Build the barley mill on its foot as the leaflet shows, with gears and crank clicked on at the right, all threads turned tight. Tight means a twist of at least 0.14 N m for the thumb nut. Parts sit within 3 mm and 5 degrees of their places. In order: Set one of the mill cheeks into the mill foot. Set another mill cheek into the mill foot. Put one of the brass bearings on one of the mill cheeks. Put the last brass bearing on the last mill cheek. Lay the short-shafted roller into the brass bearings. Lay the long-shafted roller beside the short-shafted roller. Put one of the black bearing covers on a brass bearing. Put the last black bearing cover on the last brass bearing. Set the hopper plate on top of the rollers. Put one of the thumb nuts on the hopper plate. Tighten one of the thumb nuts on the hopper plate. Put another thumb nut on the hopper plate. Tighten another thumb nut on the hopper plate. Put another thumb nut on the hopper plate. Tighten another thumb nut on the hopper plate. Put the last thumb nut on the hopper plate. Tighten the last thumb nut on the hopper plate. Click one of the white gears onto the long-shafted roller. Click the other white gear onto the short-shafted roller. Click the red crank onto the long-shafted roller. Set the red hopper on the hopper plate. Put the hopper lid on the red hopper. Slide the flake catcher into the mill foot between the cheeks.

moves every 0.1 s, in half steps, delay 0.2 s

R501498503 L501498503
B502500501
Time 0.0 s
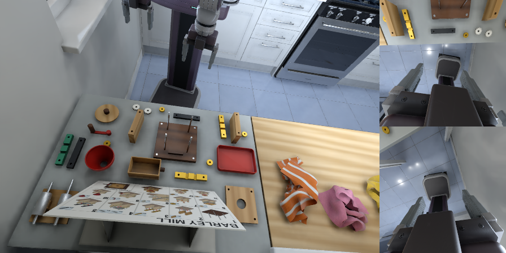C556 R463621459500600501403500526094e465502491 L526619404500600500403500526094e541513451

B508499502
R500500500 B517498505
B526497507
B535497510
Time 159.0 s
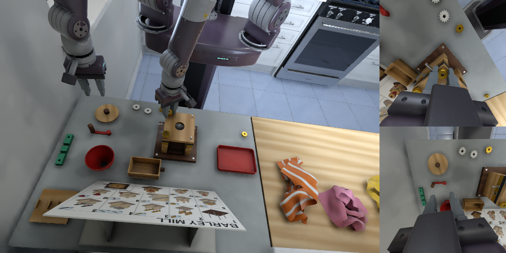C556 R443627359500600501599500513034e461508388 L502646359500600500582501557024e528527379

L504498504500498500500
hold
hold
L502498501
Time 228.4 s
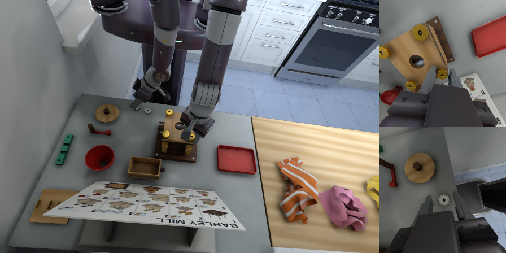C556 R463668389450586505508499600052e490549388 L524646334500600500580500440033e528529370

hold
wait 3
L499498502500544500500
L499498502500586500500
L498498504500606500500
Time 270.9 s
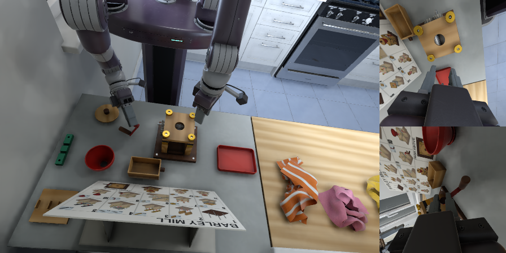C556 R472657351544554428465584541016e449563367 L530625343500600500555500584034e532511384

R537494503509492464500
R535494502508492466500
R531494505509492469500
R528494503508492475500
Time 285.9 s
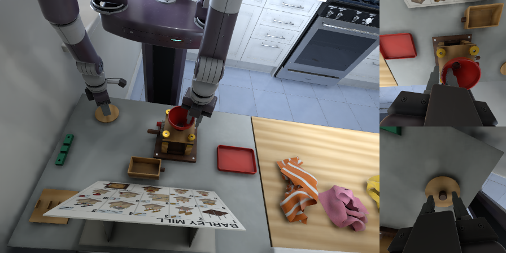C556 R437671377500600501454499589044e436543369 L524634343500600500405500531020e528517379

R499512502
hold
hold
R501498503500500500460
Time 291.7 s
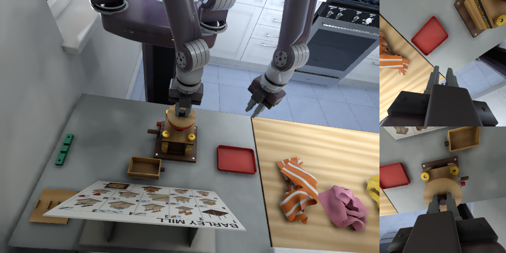C556 R513629349500600501400500505020e481524387 L575624352500600500441500580020e556510389

R499502502500500500516
hold
hold
hold
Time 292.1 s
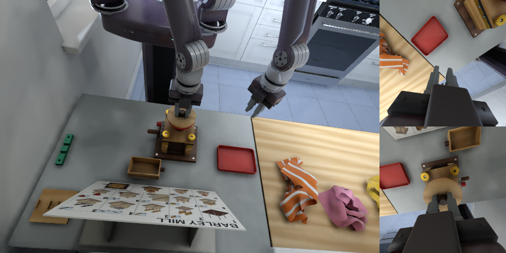C556 R513630349500600501400500505036e482524387 L575624352500600500441500580020e556510389

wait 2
R497478501 L481504488500504500500
R491458500496496498500 L463510472500510500500
R462458494488490492500 L445518454498516499500
R429470489481484488500 L432524443498520499540
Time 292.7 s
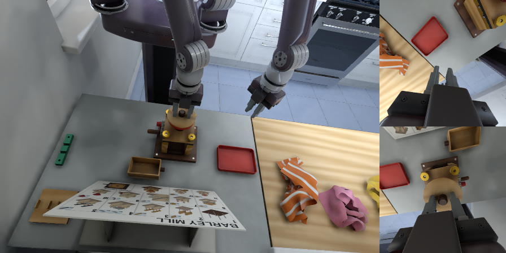C556 R513629349500600501400500505036e481523387 L574624351500600500441500581020e556511389

R405486483474482489500 L423528439500522500500
R400496481471484490500 L420530437499522502500
R399500482471486494500 L422532438497522501500
R399500482470488498500 L423532439497522501500
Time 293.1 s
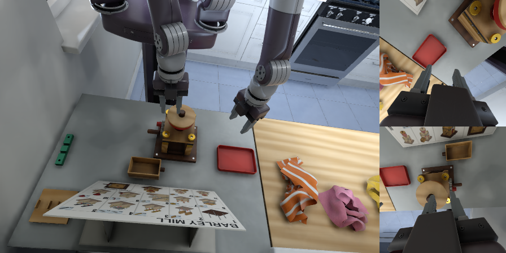C556 R501623346507599489400507494036e471513391 L561630340500600501453500588060e549516380

R399500482469490500500 L422532442497522501500
R399500482470492503500 L417534442497524501500
R407500484474494507500 L417536447499522502500
R416500484478496507500 L415540450499522502500
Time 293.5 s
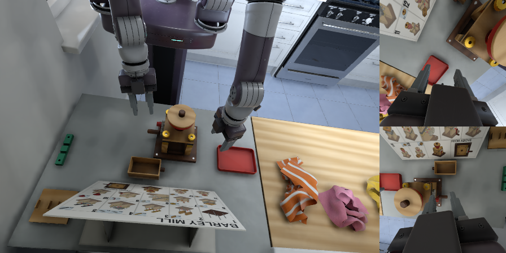C556 R481623342513594469402508484036e459508392 L545637327500600500467500594060e540525370

R437500488483498507500 L416544458497522501500
R456500493487498504500 L413550463497524501500
R478498495494500504500 L414552474497522501500
L415554486497522501500
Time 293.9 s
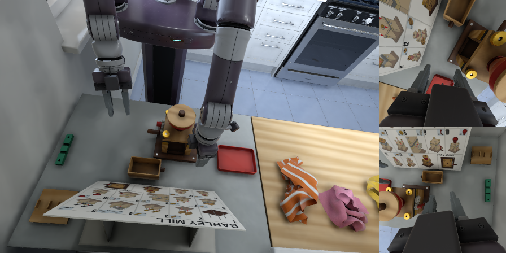C556 R464623338511588455402502479036e451508392 L527646316500600500483500599060e530537363

L424552495497520501500
L436548503499518502500
L454534506499514502500
L472522506499508502500
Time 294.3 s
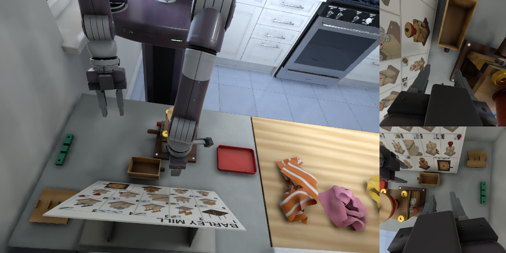C556 R462623337510587452402500479036e450509392 L510657312501600500499500600060e519550360

L487510504
hold
hold
hold
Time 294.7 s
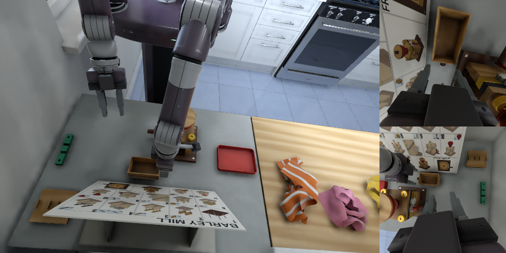C556 R462623337510587452402500479036e450509392 L503663313500600500505500600060e515555360

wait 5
R503500504 L502498501
hold
L502498501
hold
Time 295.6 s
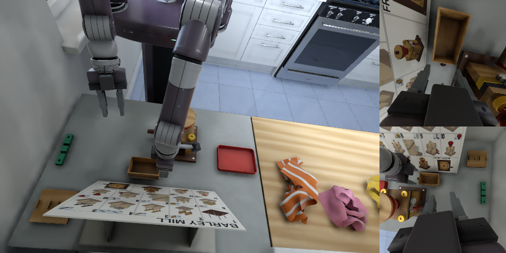C556 R462623338510587452402500479036e450509392 L503663313500600500505500600060e515555360

hold
L501514503
L503528504
L503538504
L501536503497500501500
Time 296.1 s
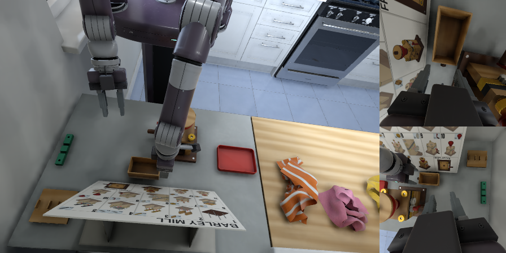C556 R462623338510587452402500479036e450509392 L503665313500600500505500600060e515556360

L501532503
L499524502
L500512500
L501504503
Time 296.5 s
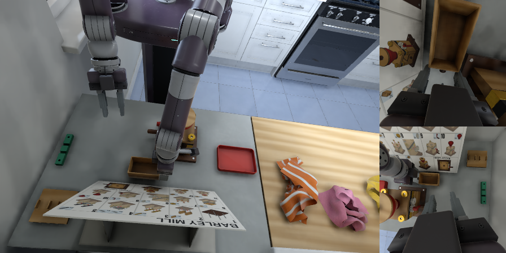C556 R462623338510587452402500479036e450509392 L503672313499600499505501600060e515563359

hold
L499498502500500500460
L499498502500500500460
L501498503500500500460
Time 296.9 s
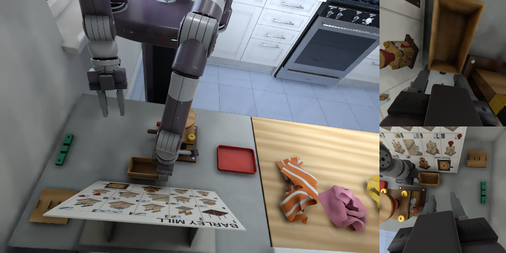C556 R462623338510587452402500479036e450509392 L503673313499600499505501600060e515564359

L501498503500500500473
hold
hold
hold
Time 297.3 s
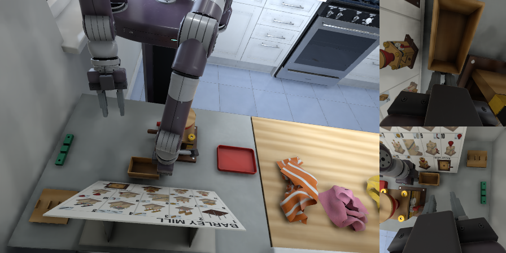C556 R462623338510587452402500479036e450509392 L503673313499600499505501600014e515564359

hold
L499476502500498500500
L499450502500494500500
L500422504500482500500
L502406510500472500500
L503396517500466500500
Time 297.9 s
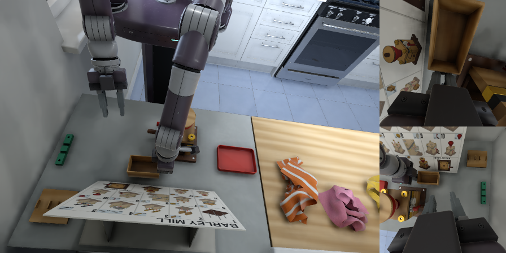C556 R462624338510587452402500479036e450509392 L503667313499600499502501600014e515560359

L504398527502466501500
L505400534503466499500
L508404542503464499500
L508408551502464501500
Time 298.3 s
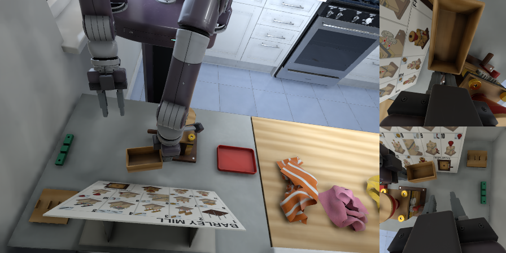C556 R462624338510587452402500479036e450509392 L504646317499600498478502598014e516541364

L510412559502466501500
L512420569503466499500
L512426573503466499500
L510438573502468501500
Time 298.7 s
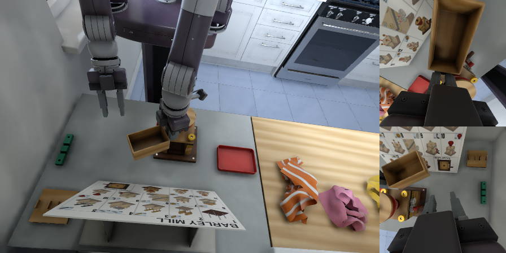C556 R462624338510587452402500479036e450509392 L506628327500600498454502589014e518522374

L511452566502474501500
L509466549503480499500
L506478532503488499500
R500498500 L503490517502494501500
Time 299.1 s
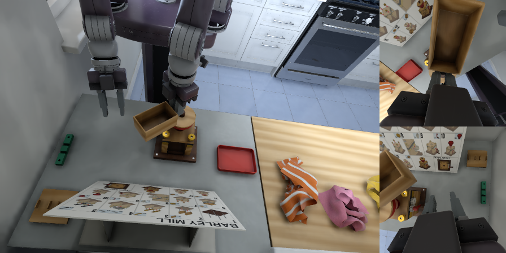C556 R462623338510587452402500479036e450509392 L508616341500600498437501577014e521509387

hold
hold
hold
B499500500
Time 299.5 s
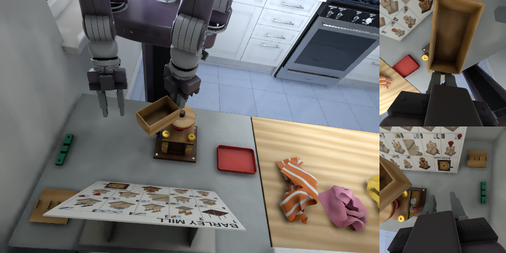C556 R462623337510587452402500479036e450509391 L508614344500600499434500575014e522506390

B490500500
B475501501
B461501502
B455502502
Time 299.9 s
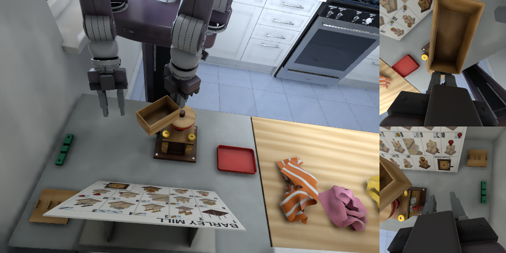C556 R462624339510588453402500479036e450509393 L509615346500600500434500575014e522506392

B460501502
B475501501
hold
hold
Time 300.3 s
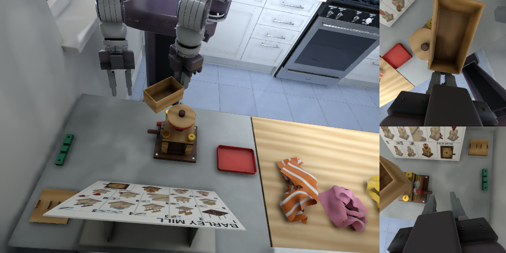C556 R465622359510587452402499478036e452508410 L511613366500600498433501574014e524506409

hold
hold
hold
hold
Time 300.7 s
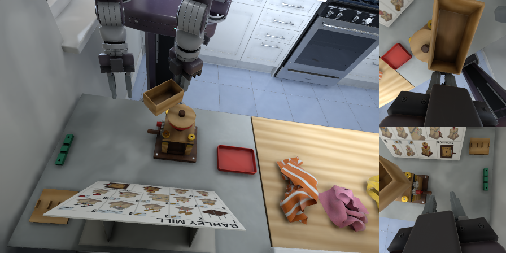C556 R464624356510588453402500478036e452509411 L511615363500600500433500574014e524507410

hold
R499502497500500500500
hold
hold
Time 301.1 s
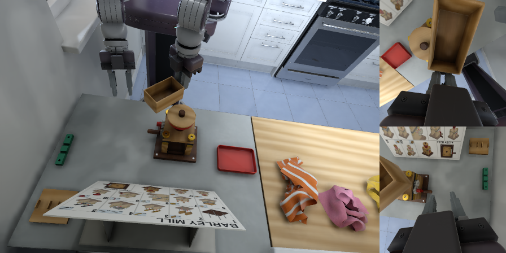C556 R464623358510587452402500478036e452509412 L511614365500600499433501574014e524506411

L501478512500496500500
L502462523500490500500
L504468549500482500500
L507488575500478500500
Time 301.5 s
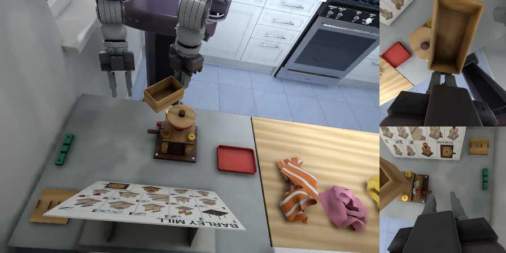C556 R464623357510587452402500478036e452509411 L511612365500600499432500573014e524506412

L505516588500474500500
L503536587500470500500
L503546578500466500500
L502546566501464503500
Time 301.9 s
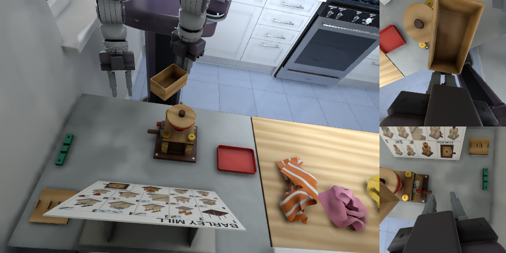C556 R464623358510587452402500478036e452509411 L512612380500600499420501560014e526500422

L502546557501466503500
L503550551500466500500
L506560546500466500500
L507574539499466502500
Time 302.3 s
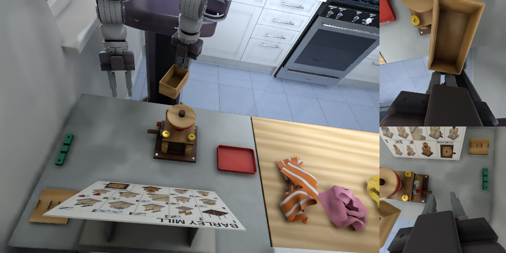C556 R464624357510587452402500478036e452509411 L512622393500600499408500538014e524502423

L512586517499470502500
Re501500498 L513592496499474502500e485578441
L512584486498480499500
L510572485498486499500
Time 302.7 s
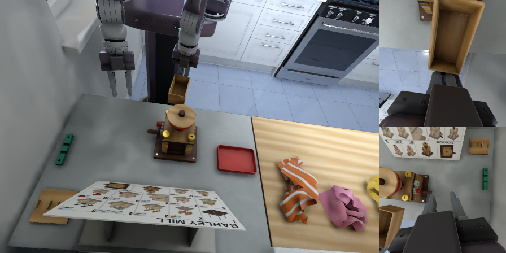C556 R464623358510587452402500478036e452509411 L514639399500600499401500516014e520511415

L506550492498490499500
L504532497497494501500
L501514498
hold
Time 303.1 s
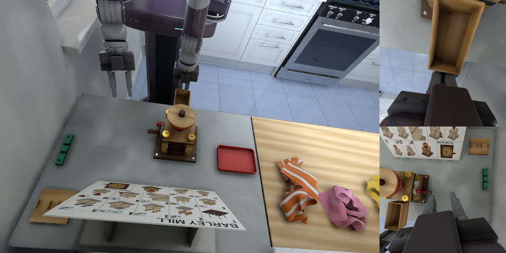C556 R464623357510587452402500478036e452509411 L516653396500600499400500506014e518526405

hold
L499498502
hold
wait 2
L500516500
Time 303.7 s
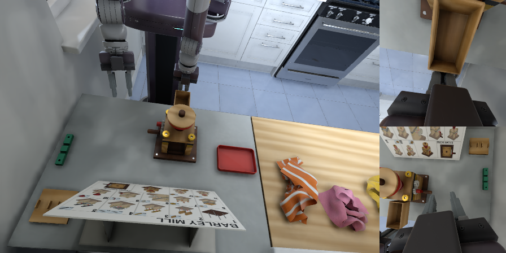C556 R464623358510587452402500478036e452509411 L516654396499600498400499505014e518528404

L500536500
L500552500499500497500
L498554499
L498542495
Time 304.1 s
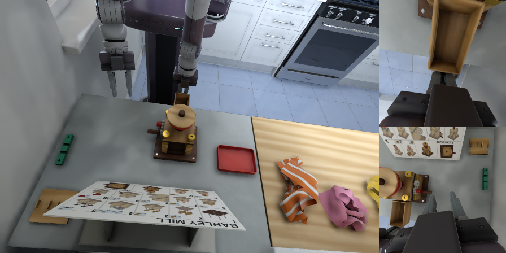C556 R464623358510587452402500478036e452509411 L516659396500600499400500505014e518531402

L498526490
L498510486
L499502484
hold
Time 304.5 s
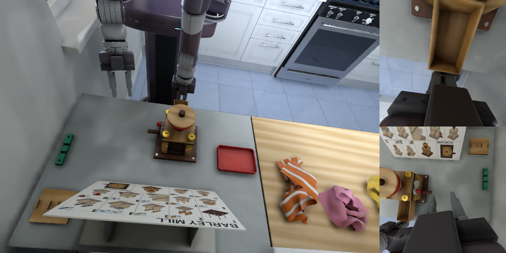C556 R464623358510587452402500478036e452509411 L515668394501600498400501505014e516540398

L499498497
hold
hold
L499498484
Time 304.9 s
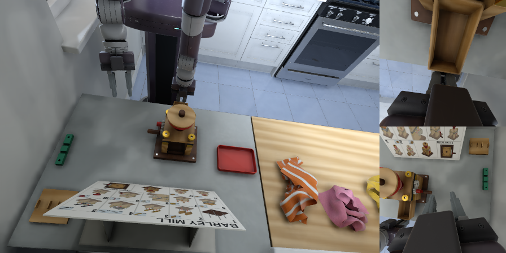C556 R464623358510587452402500478036e452509411 L515668392500600498400501505014e516541397

L499498466
L498500454
L498500452
L498500452
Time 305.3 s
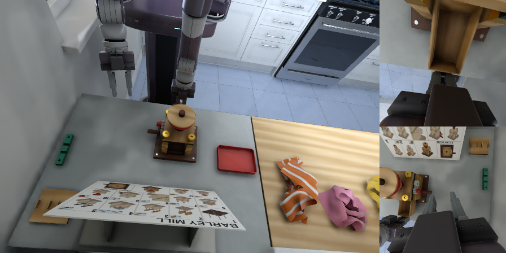C556 R464623358510587452402500478036e452509411 L515668387500600498400500505014e516541395

L498500456
L498504468
L499508479
L498504490
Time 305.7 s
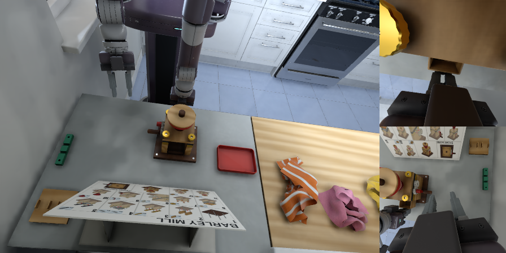C556 R464623357510587452402500478036e452509411 L514668377500600498400500505014e517542387

hold
L500500500
hold
L499502502500500500512
hold
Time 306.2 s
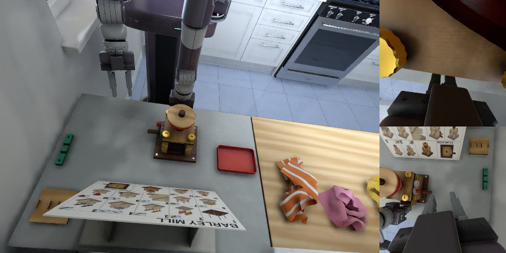C556 R464623358510587452402500478036e452509411 L514669375500600498400501505014e516543385

hold
L501498503
L502498501499500502500
L501498494494500504500
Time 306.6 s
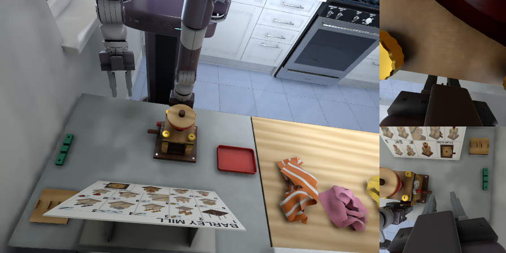C556 R464624357510587452402500478036e452509411 L514670375500600498400501505026e516543385

L499498488487500504500
Re502500496 L499498484477500506500e519510559
Re501500494 L499498479470498507500e520514557
L499500479468498511500e512514529
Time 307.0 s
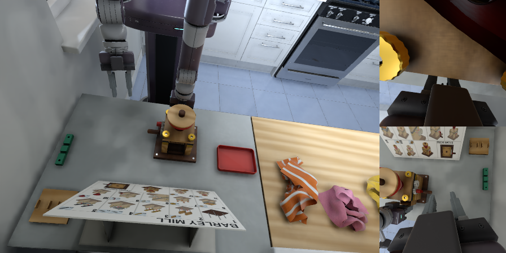C556 R464623357510587452402500478036e452509411 L514670373498600491400499505026e518544389

L498502477468498511500e507516508
Re501502498 L497504476468498511500e506522505
L498504477468498511500
L499500479470498510500
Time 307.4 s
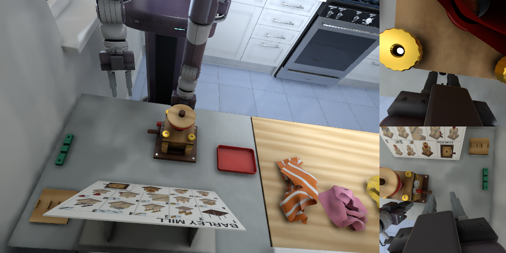C556 R464624358510587452402500478036e452509411 L514670368492595469400493505026e521546397

L500500487476498508500
L498500490481498506500
L499500493487498503500
hold
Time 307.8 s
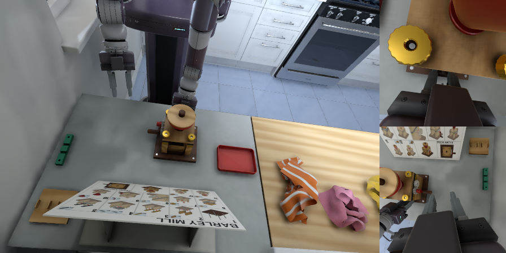C556 R464623358510587452402500478036e452508411 L513671364486586451401487505026e522551398

hold
hold
L501488521
L502476541
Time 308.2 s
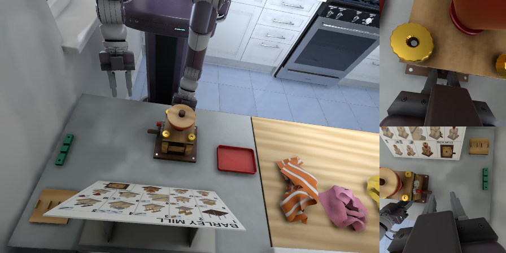C556 R464623358510587452402500478036e452509411 L513671363486584448401487505026e522553398

L502454557
L502438566499500502533
L503432564
L503440555500500500500
